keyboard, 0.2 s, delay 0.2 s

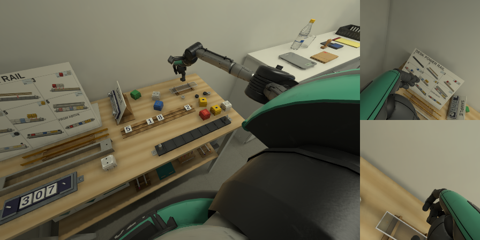R 3 438 676, -1 100 4, -46 -4 89, 32, tips 16 15 108, 16 79 108, 6 44 74, -10 40 66, -21 39 59. L -477 53 37, 42 57 70, 91 -25 -34, 96, tips 15 12 123, 21 -106 124, 4 -106 125, -13 -107 122, -28 -104 102. Base. Head -34 49. Camera 539, 2 78 63, 100 -2 0

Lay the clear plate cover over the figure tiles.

B -1 -11 0.0
